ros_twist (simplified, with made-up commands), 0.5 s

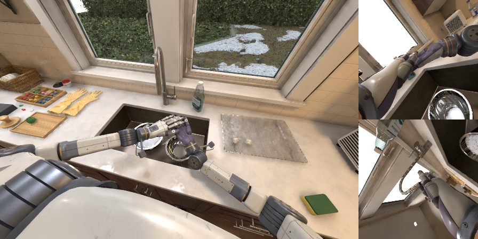R 499 170 1127, 30 37 88, 56 68 -47, 30, tips 56 104 74, 27 143 97, 5 154 102, -18 145 97, -40 123 85. L 454 209 1010, 46 -38 -80, -62 51 -60, 31, tips 55 -104 74, 27 -144 97, 4 -156 99, -17 -144 99, -40 -123 85. Base. Head 22 48. Camera 123 31 1548, 62 25 -74, 38 -93 0

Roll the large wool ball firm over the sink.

right_twist: {linear: {x: 0.000, y: 0.000, z: 0.000}, angular: {x: 0.00, y: 0.00, z: 0.00}}
right_gripper: {position: 0.029}
right_thumb: {thumb_x: 0.000, thumb_y: 0.000, thumb_z: 0.000}
right_index: {index_x: 0.000, index_y: 0.000, index_z: 0.000}
right_middle: {middle_x: 0.000, middle_y: 0.000, middle_z: 0.000}
right_ring: {ring_x: 0.000, ring_y: 0.000, ring_z: 0.000}
right_little: {little_x: 0.000, little_y: 0.000, little_z: 0.000}
left_twist: {linear: {x: 0.043, y: -0.055, z: 0.000}, angular: {x: 0.00, y: 0.00, z: 0.00}}
left_gripper: {position: 0.028}
left_thumb: {thumb_x: 0.000, thumb_y: 0.000, thumb_z: 0.000}
left_index: {index_x: 0.000, index_y: 0.000, index_z: 0.000}
left_middle: {middle_x: 0.000, middle_y: 0.002, middle_z: 0.001}
left_ring: {ring_x: 0.002, ring_y: -0.002, ring_z: -0.002}
left_little: {little_x: 0.000, little_y: 0.000, little_z: 0.000}
cmd_vel: {linear: {x: 0.000, y: 0.000}, angular: {z: 0.000}}
head: {pan: 0.00, tilt: 0.00}
